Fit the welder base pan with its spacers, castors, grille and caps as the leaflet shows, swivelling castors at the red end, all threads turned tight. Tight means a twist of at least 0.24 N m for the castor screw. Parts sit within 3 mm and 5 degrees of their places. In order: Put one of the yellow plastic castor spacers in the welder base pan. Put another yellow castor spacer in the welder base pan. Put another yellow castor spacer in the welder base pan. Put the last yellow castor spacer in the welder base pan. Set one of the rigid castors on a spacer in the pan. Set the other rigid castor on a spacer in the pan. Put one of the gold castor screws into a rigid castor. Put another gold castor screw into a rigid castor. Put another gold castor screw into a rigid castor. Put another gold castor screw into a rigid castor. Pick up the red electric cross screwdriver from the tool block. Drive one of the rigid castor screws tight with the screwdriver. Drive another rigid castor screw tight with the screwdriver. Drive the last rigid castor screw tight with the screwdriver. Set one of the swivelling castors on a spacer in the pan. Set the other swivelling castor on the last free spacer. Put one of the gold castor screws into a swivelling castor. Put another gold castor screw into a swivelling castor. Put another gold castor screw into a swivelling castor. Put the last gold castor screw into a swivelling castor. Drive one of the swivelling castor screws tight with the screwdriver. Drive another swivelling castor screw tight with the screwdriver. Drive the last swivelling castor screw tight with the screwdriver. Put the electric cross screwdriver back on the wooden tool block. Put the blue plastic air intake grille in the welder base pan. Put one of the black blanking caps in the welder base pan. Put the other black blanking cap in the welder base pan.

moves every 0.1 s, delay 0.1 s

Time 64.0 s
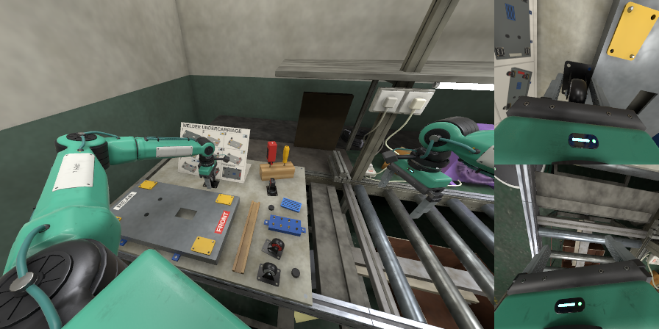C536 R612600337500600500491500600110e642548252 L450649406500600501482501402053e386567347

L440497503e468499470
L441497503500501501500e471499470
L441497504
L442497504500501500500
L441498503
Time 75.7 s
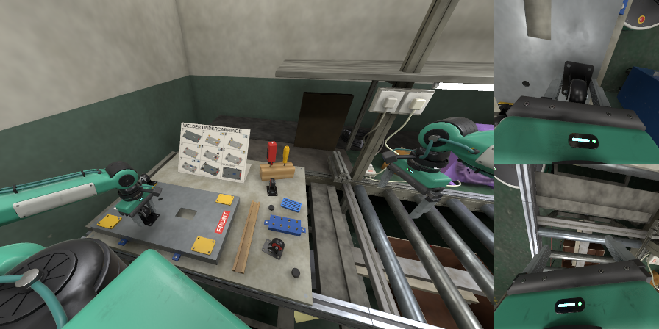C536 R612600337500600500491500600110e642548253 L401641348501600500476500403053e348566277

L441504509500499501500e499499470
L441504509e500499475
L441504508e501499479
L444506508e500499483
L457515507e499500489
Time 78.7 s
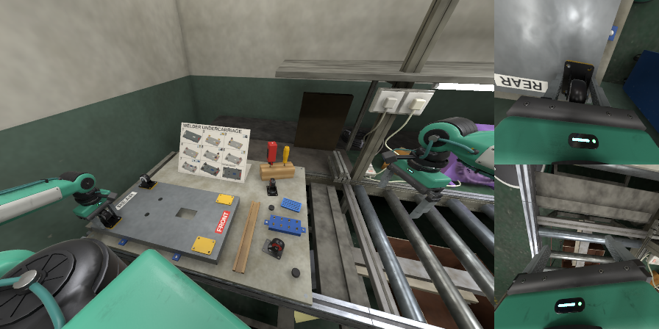C536 R613600337500600500491500600110e643549253 L357653353500600500477500403053e348568270

hold
hold
L499500501
L499491501
L499479501
L500467501e499495480
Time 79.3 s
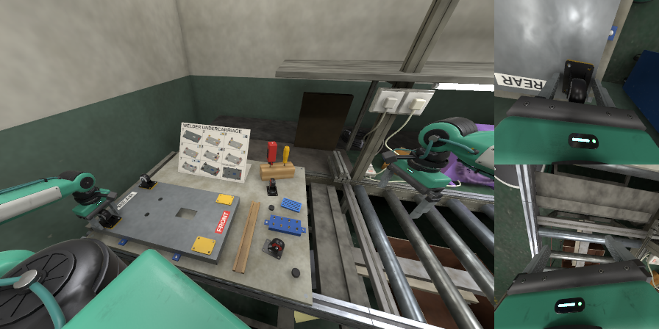C536 R613600337500600500491500600110e643549253 L357651353500600500477500403066e348567269

L504463501
L518467502
L534475502499500499500
L547486503
L554495503499500499460e500501504
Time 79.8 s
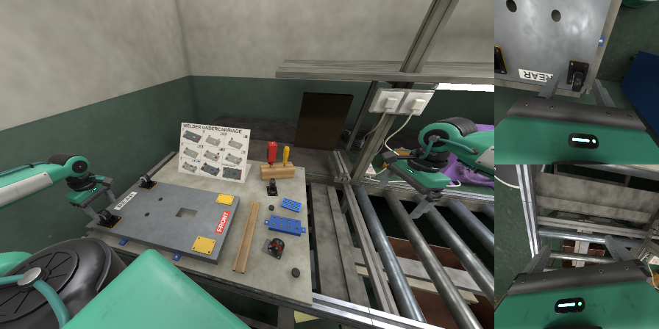C536 R613600337500600500491500600110e643549253 L364634353500600500477500403066e348564267

L556500502499500499460e499503506
L555500502500500498463e501502512
L556500503e501501517
L556501502
L557500502499500498500
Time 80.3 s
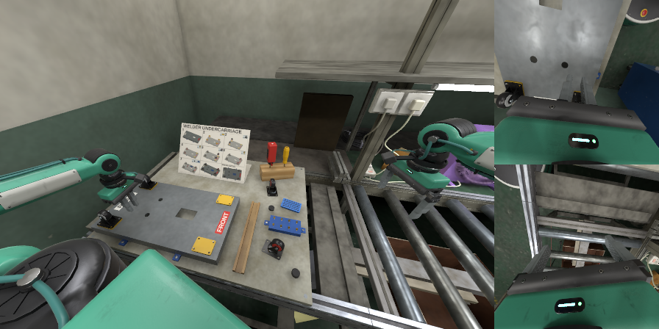C536 R613601337500600500491500600110e643549253 L393632354502600500477500403017e348565276

L556500502
L557499503e505504534
L557499503500500498500e509505538
L557500502e512504541
L556501502
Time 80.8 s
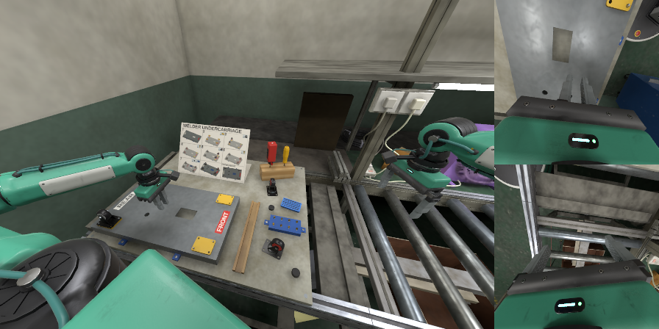C536 R612600337500600500491500600110e642549253 L422630354503600500477500403017e352566296

L556502502499501499500
L556504502499500498500
L557505502499500498500
L557506502
L557508502
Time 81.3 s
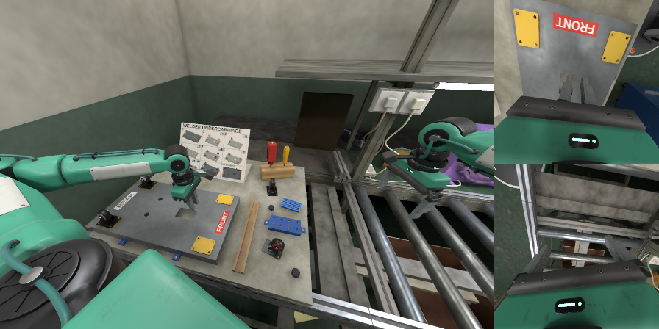C536 R612600337500600500491500600110e642549253 L451630355505600499477500403017e363567322

L556509502500500498500e542501549
L556511502
L555511503500500498500
L555513502
L555513502
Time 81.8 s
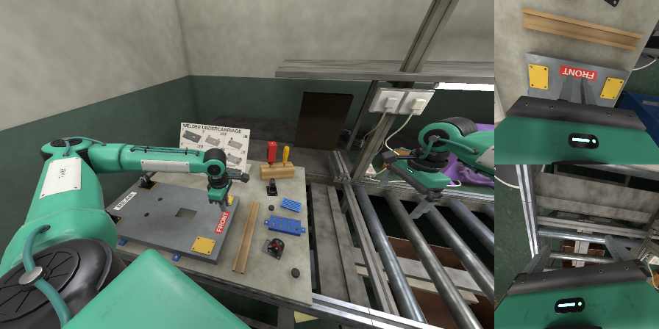C536 R612600337500600500491500600110e642549253 L481635355506600499477500403017e385569347

L555513502499500498500
L555513502e557505528
L554514502e557505524
L555513502500500499500e560506521
L556514502e560508517
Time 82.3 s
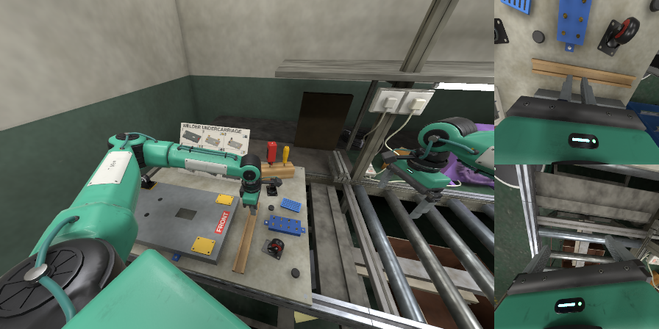C536 R612601337500600500491500600110e642549253 L509641356508600498477500403017e412573362

L555514502500500498500e558507513
L555513502
L553513502
L550512502500500499500
L543511502
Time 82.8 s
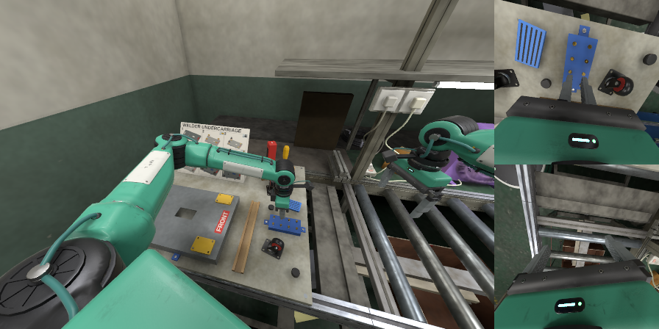C536 R612599337500600500491500600110e642548253 L538646357509600498477500403017e440577368

L525507502
L508503501500500499500
hold
L499502502
L500504502
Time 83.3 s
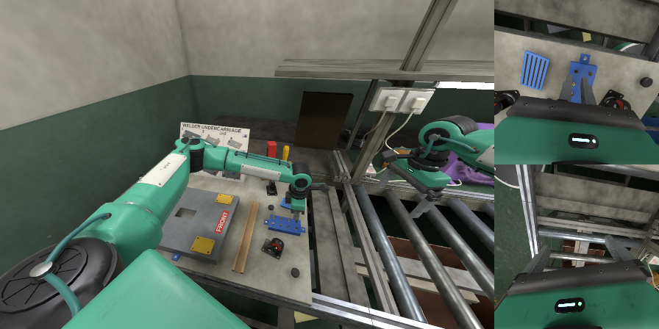C536 R612599337500600500491500600110e642548253 L549649357510599497477500403017e451580368

L501512502
L501519502
L502523502
L502520502
L501513502
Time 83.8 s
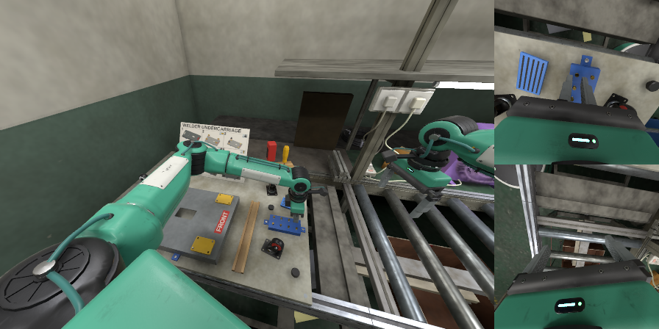C536 R612599337500600500491500600110e642548253 L550655357510599498477500403017e452583367

L500505502
hold
L499502501500500499483
hold
hold
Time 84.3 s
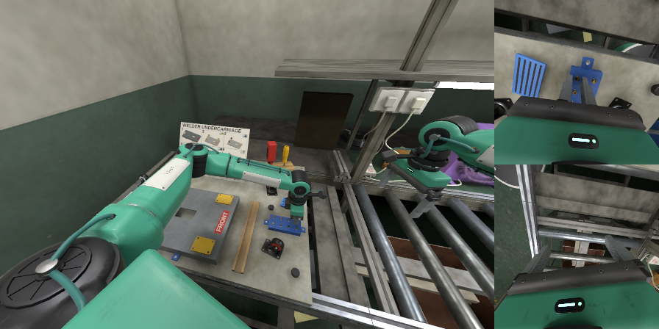C536 R612599337500600500491500600110e642548253 L550657357511599498477500403017e452585367

hold
hold
hold
hold
hold
L500489501e508489501
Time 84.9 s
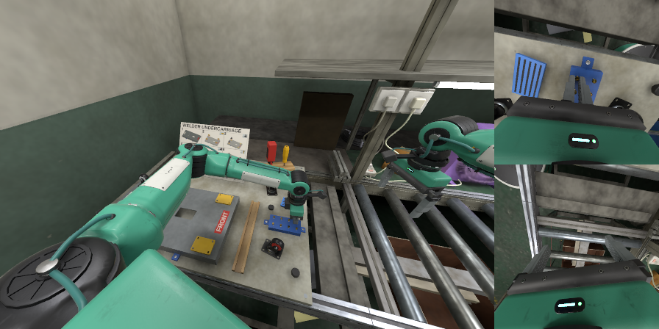C536 R612599337500600500491500600110e642548253 L550658357511599498477500403008e452585367

L498477502500499501500e504483502
L487471505500492501500e493480503
L472476507499486501500e479483503
L458483511499483501500e465485502
L449491514498482502500
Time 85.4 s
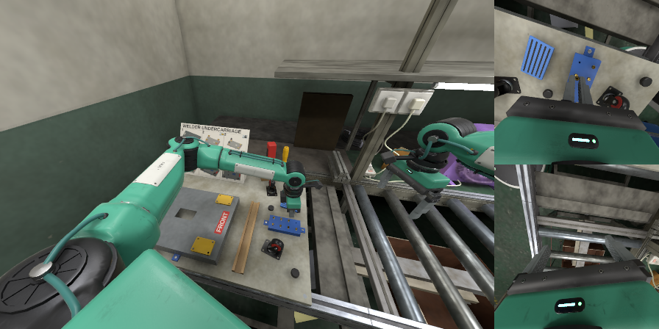C536 R612601337500600500491500600110e641549253 L544648358510599499487500401008e446579368

L445496515498482502500
L445496514499482502500
L445497514500482502500
L445497515500482501500e455489488
L445497515499482501500
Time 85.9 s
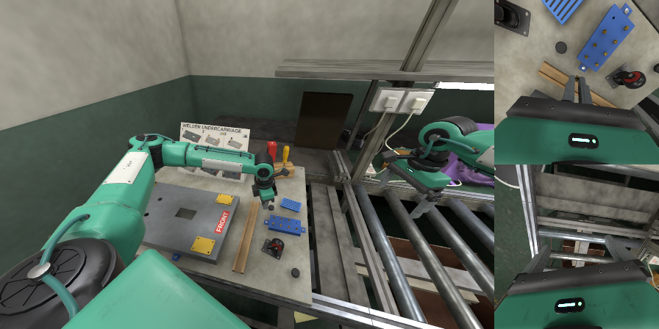C536 R612600337500600500491500600110e642549253 L517643364508600501520499402008e420575365

L445496514499482501500
L445496514499482501500
L445496515500482502500
L446497514500482502500
L445497514500482501500e461490473
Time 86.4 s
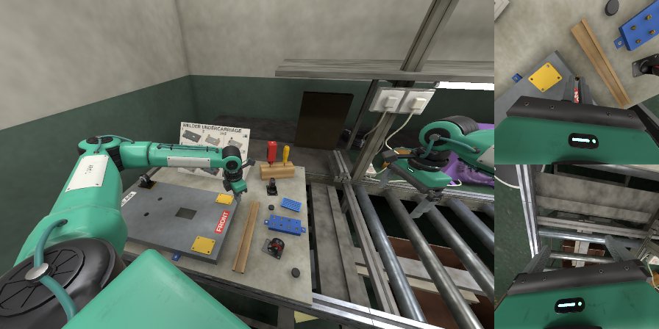C536 R612599337500600500491500600110e642549253 L486639372506600503553500415008e395572354

L445497514500483501500
L445496515500482501500
L444496515500482501500
L445496515500482500500
L445497514500482500500
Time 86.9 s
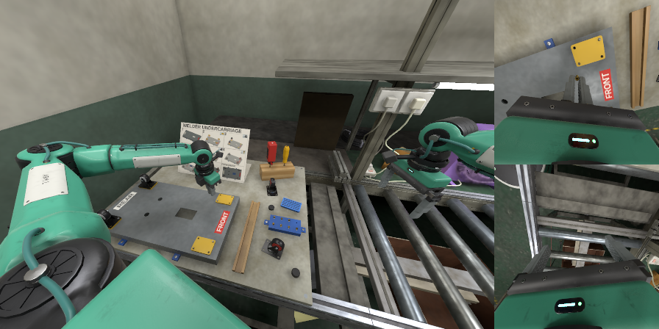C536 R612600337500600500491500600110e642549253 L457637378503600505577501437008e375569338

L446497514500482501500
L445496515501482501500
L445496515501482500500
L445496514501482500500
L444497514501482500500
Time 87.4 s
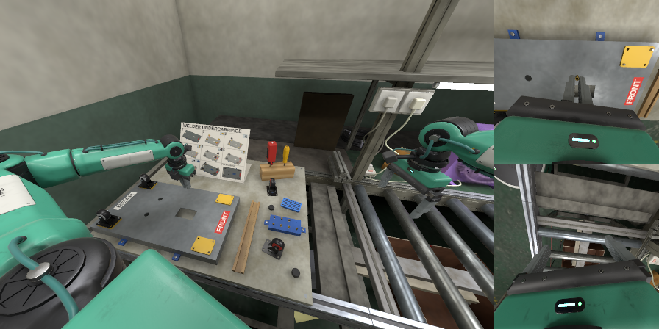C536 R612600337500600500491500600110e642549253 L429634385502600507594501465008e363566322

L444497514501482500500
L444496515501482500500e486499474
L446496515501483500500e488500476
L446496515501483500500e489501478
L445497514501482500500
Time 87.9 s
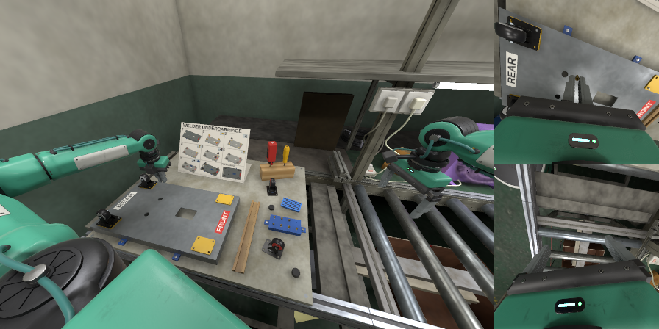C536 R612600337500600500491500600110e642549253 L401631391500600509600501496008e356565310

L445499514501482500500
L453507513501482500500
L463518513502483500500
L479529511501489500500
L491535509
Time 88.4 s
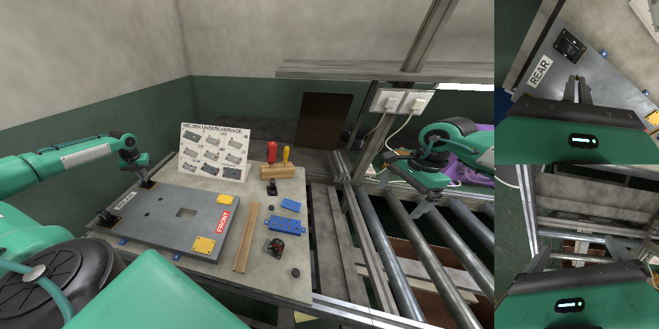C536 R613600337500600500491500600110e643549253 L377634397497599511596500527008e355565306

L498533507
L499526505
L499515503
hold
hold
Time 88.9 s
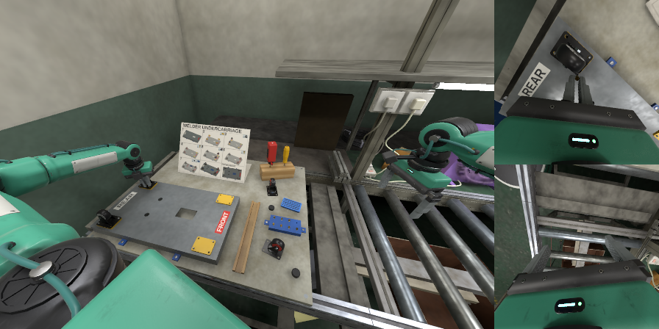C536 R613600337500600500491500600110e643549253 L376646399497599511596500529008e357565310

hold
L500503502
L499505503
L498507504
L498507505
L498507505
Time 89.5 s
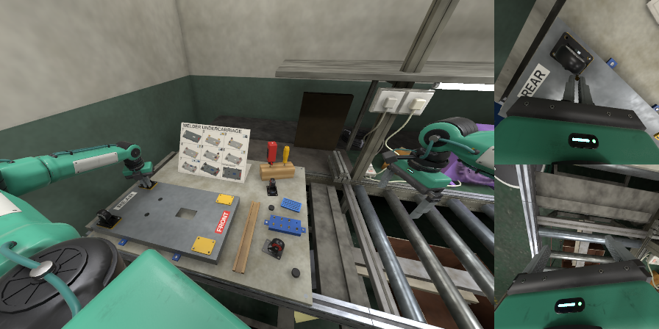C536 R613600337500600500491500600110e643549253 L376647400497599511596500528008e357565311

L498507504
L498508502
L499508502
L500509502
L500509502
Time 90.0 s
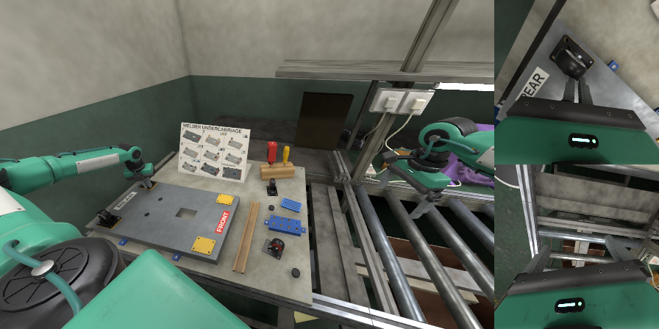C536 R612600337500600500491500600110e643549253 L375650401497599511596500529008e358566312

L500509501
L499508501
L499508501
L499502502
hold
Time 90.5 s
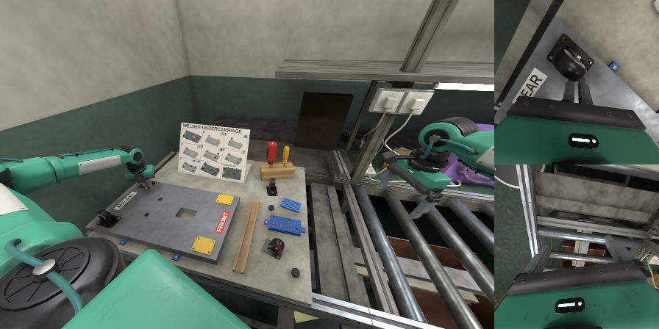C536 R612600337500600500491500600110e642549253 L375652401497599511596500529008e358566314

hold
hold
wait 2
L499502501500500500510
L499502501500500500505
hold
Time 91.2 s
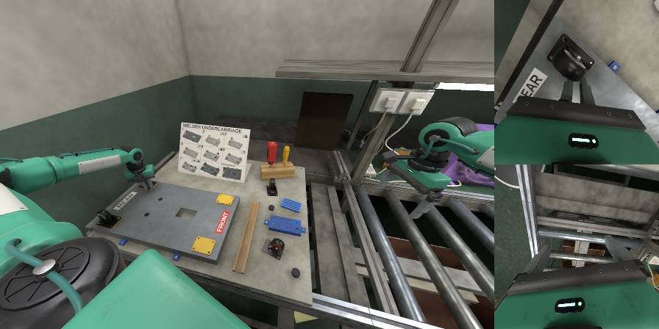C536 R612600337500600500491500600110e643549253 L375651401497599511596500529017e358566313

hold
L500500501
L500490500
L500478498
L501467496
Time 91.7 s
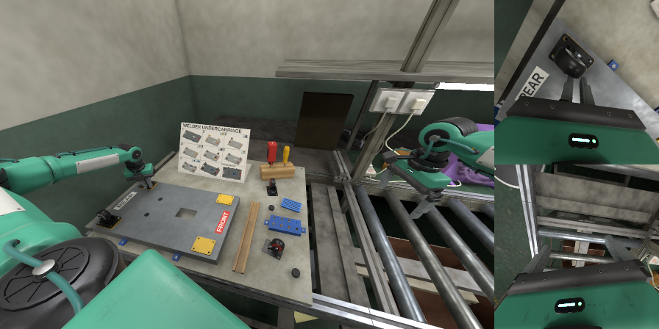C536 R613600337500600500491500600110e643549252 L376648400497599511596500528013e358565312

L505464494
L520470492
L535482488
L547495486
L551505486500500500504e498503498
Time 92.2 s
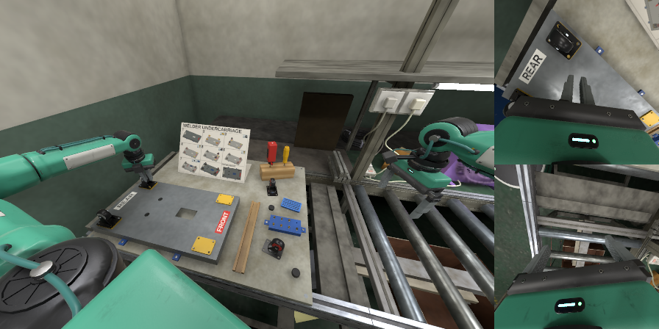C536 R613600337500600500491500600110e643549253 L386633395497599511596500529013e355564307

L553508486
L553508486
L553508485
L554508485
L553508486
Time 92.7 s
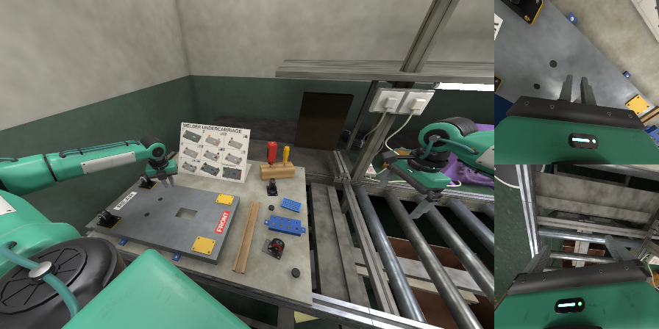C536 R612600337500600500491500600110e643549253 L411635388496599511596500529017e357565312

L553508486
L554507485
L554507485
L553508485
L553508486
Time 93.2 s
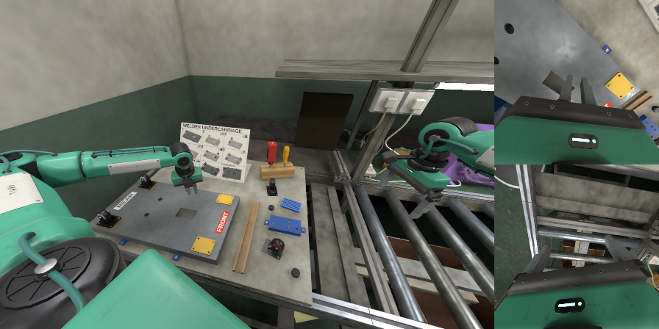C536 R612600337500600500491500600110e642549253 L442638379496599511596500529017e365567325

L553507486e528506534
L553507485499500499500e531505534
L554507485e536506535
L553508485e540507535
L553508485e546507535
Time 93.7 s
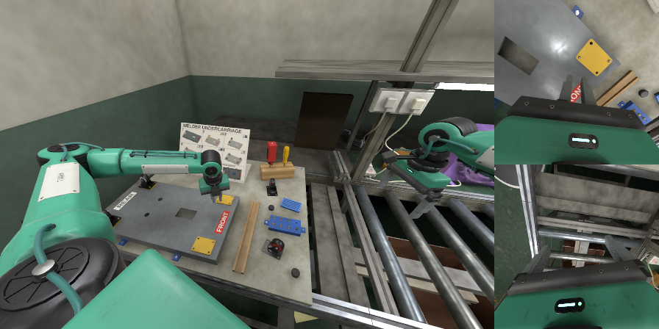C536 R612600337500600500491500600110e642549253 L469641370497599511596500529017e380571342

L553507485
L553507485
L553507485
L553507485
L554507485e560506523
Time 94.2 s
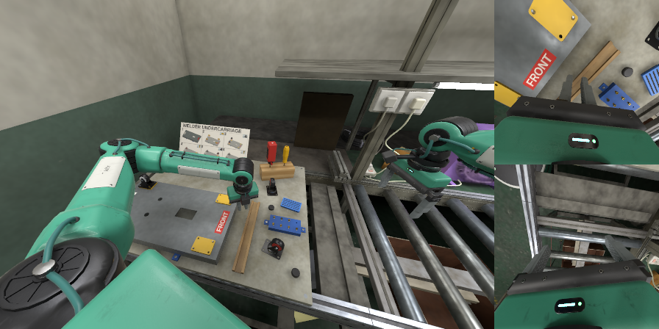C536 R612600337500600500491500600110e642549253 L497644362497599511596500529017e403576358

L553508485
L554507485
L553507485
L553507485
L553507485e564506503
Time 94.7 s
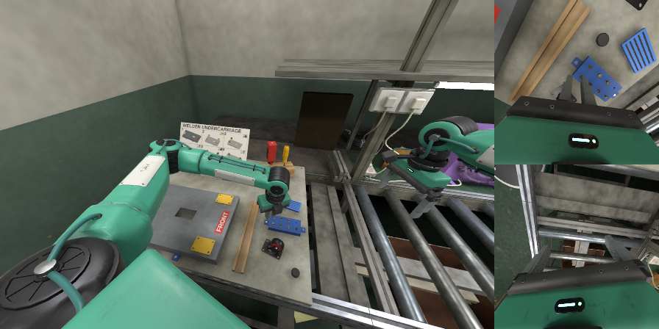C536 R612600337500600500491500600110e642549253 L525647354496599511596500529017e432581367

L552507485e562503500
L551506486e562504496
L543506488e552506494
L525504494e534502495
hold
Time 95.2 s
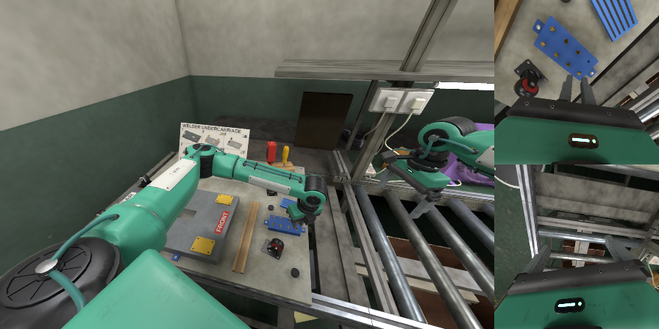C536 R612600337500600500491500600110e641549253 L549649347496599511596500529017e459585366

hold
hold
L500501501499500500500
L500502501
L499508502
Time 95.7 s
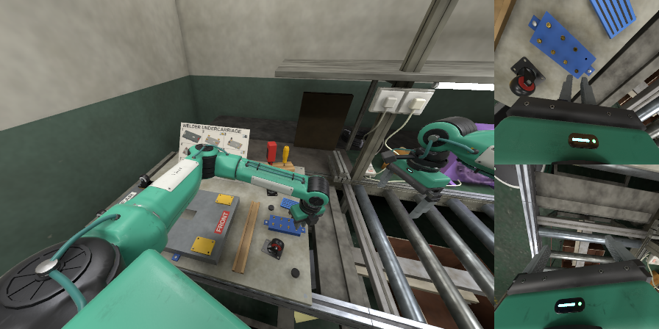C536 R612600337500600500491500600110e642549253 L550649346497599511596500529017e462585366

L498516503
L498521504
L499522504
L500516503
hold
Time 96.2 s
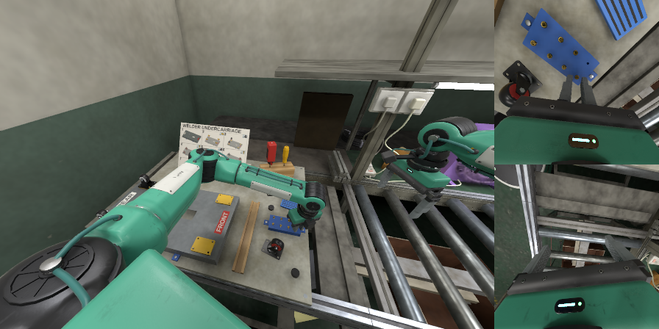C536 R612600337500600500491500600110e642549253 L550657347496599511596500529017e461589365

hold
L499501501500499500483
hold
hold
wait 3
L500489501
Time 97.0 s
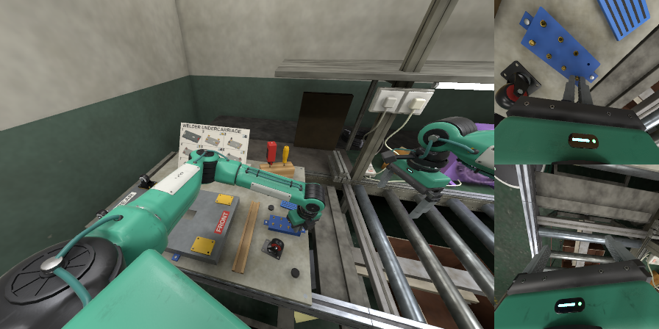C536 R612600337500600500491500600110e642549253 L549658347496599511596500529008e461589365

L497477502
L483471505e489479506
L466475507
L452483509
L444491510
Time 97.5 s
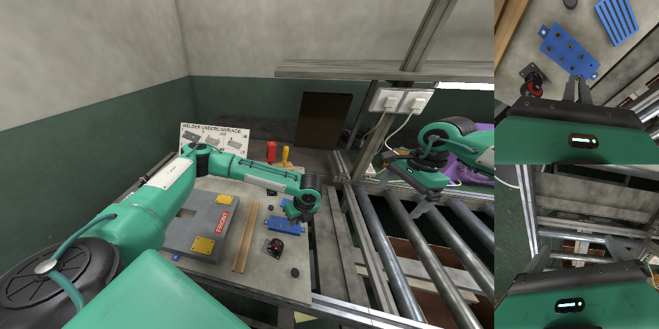C536 R612600337500600500491500600110e641549253 L543647349497599511596500529008e454583367

L442496511499500500500
L442497511e447488496
L442497511
L442496511
L442497511
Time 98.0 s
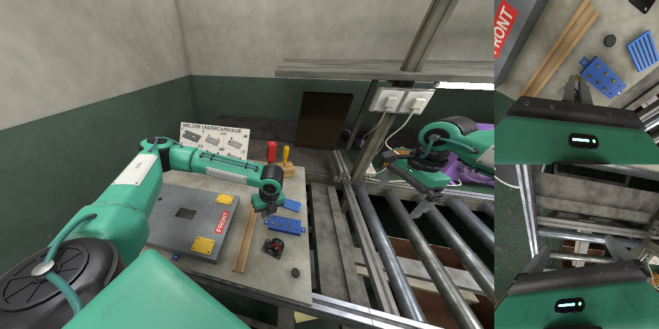C536 R612600337500600500491500600110e642549253 L514642353497599511596499529008e423578365

L441497511500500501500
L442497511
L442497511e448485472
L442497509
L442496507
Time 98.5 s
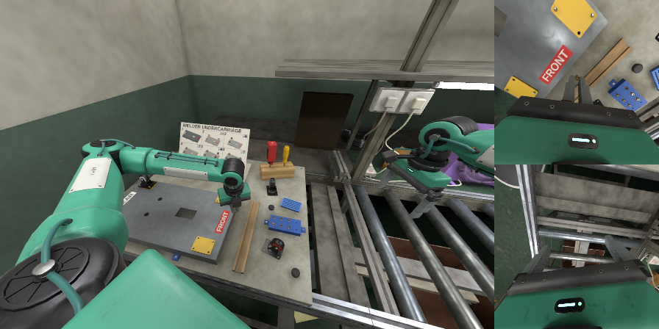C536 R612600337500600500491500600110e642549253 L484640358497599511596500529008e393574352

L441497505
L441496503
L442496501
L442496499
L441497496
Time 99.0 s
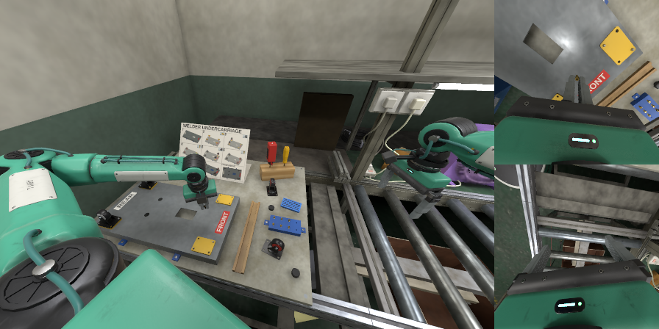C536 R612600337500600500491500600110e642549253 L454637359497599510596500529008e367568328

L442497494e467490439
L443496492e473492437
L442496491e477491434
L442497490500500501500e481490433
L443497489
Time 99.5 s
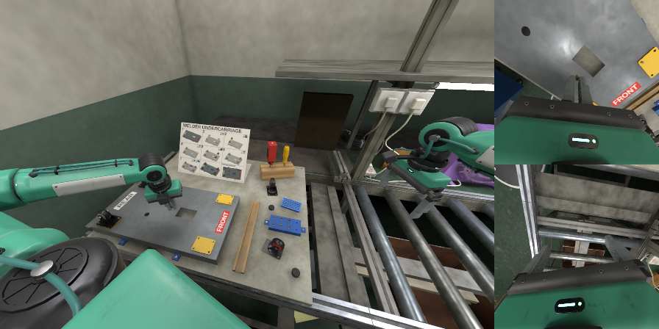C536 R612600337500600500491500600110e642549253 L424634355497599510596500529008e352562297

L443497489
L442496489e495491436
L442496490e499492441
L442496490e502494445
L442497490e504493449
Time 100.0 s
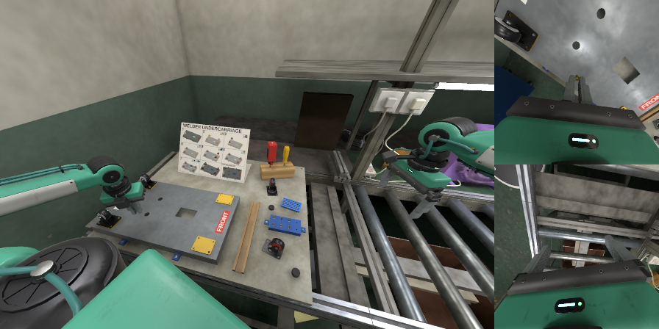C536 R612600337500600500491500600110e642549253 L394631348497599510596500529008e348558268

L443499489e506494454
L448506491e506496464
L455516495e504501472
L472528501e502504488
L488535505e500505497
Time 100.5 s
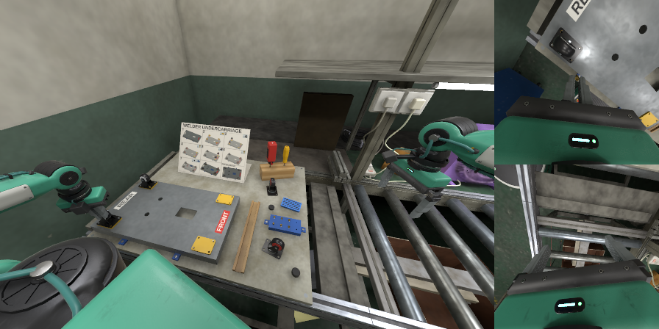C536 R613600337500600500491500600110e642549253 L367633343497599510596500529008e350557253

L497534506e500506501
L499526505e500504497
L499515503
hold
hold
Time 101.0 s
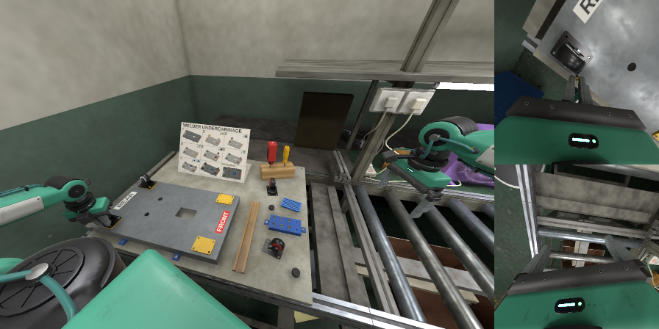C536 R613600337500600500491500600110e643549253 L364646344497599510596500529008e349561256

L500502501
hold
L499504503
L498506504
L498507505
L498507505
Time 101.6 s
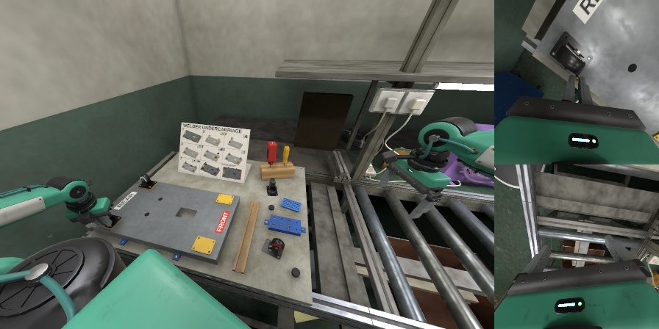C536 R613600337500600500491500600110e642549253 L363647345497599510596500529008e349561257

L499507504
L499507502
L499508501
L499508501
L500508502
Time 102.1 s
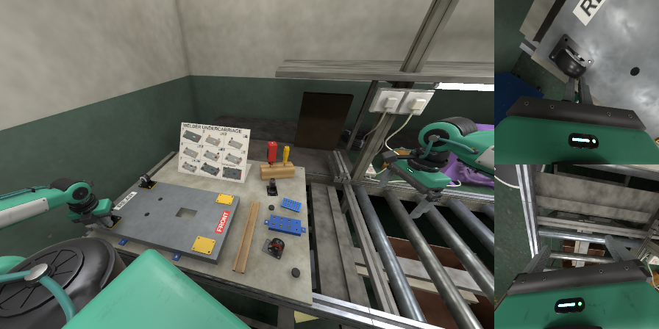C536 R613600337500600500491500600110e642549253 L363649346497599510596500529008e349561259

L500508502
L500508501
L500502502
hold
hold
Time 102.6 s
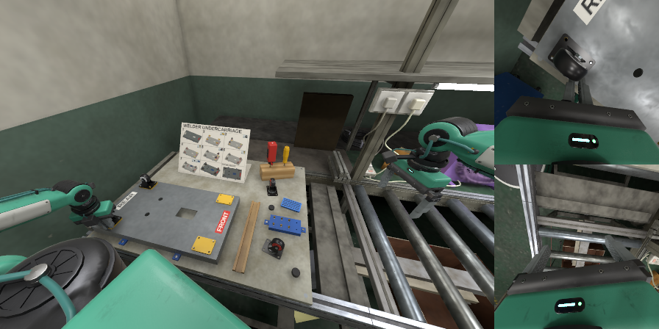C536 R613600337500600500491500600110e642549253 L363651346496599511596500529008e349562260

hold
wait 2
L500502502500500500510
L501502502500501500505
hold
hold
